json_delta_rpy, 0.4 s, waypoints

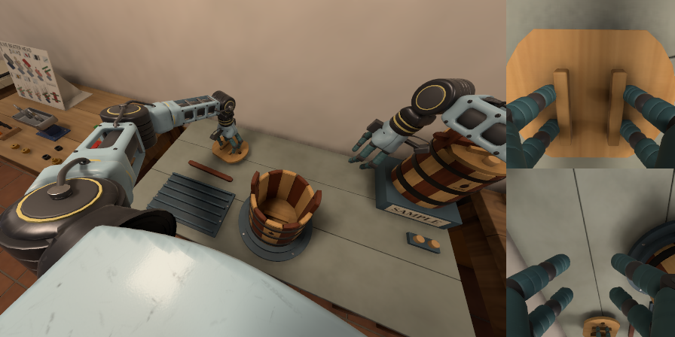R 564 -101 225, 1 21 -98, -100 3 0, 36, tips 18 -26 131, 19 26 131, -19 26 131, -19 -25 131. L 541 385 52, 0 1 -100, 14 99 1, 56, tips 19 35 130, 19 -37 131, -19 -37 131, -19 35 131. Base. Head 28 55. Camera 119 36 634, 50 27 -82, 47 -88 0

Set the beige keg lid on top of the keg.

{"right": {"position": {"x": -0.3, "y": -0.3, "z": 0.2}, "rotation": {"roll": -0.5, "pitch": -0.1, "yaw": 0.1}, "grip": 0.33, "thumb": {"thumb_x": 0.0, "thumb_y": -0.1, "thumb_z": 0.0}, "index": {"index_x": 0.0, "index_y": -0.2, "index_z": 0.0}, "middle": {"middle_x": 0.0, "middle_y": -0.2, "middle_z": 0.4}, "ring": {"ring_x": 0.0, "ring_y": 0.3, "ring_z": -0.4}}, "left": {"position": {"x": -17.8, "y": -50.2, "z": 83.7}, "rotation": {"roll": -0.3, "pitch": 0.3, "yaw": -14.1}, "grip": 0.36, "thumb": {"thumb_x": 0.0, "thumb_y": -8.9, "thumb_z": 0.0}, "index": {"index_x": 0.0, "index_y": 16.4, "index_z": -2.0}, "middle": {"middle_x": 0.0, "middle_y": 15.4, "middle_z": -2.0}, "ring": {"ring_x": 0.0, "ring_y": -14.3, "ring_z": -2.0}}, "base": {"forward": 0.0, "left": -0.2, "turn_left": 0.0}, "head": {"pan": -0.8, "tilt": 0.0}}
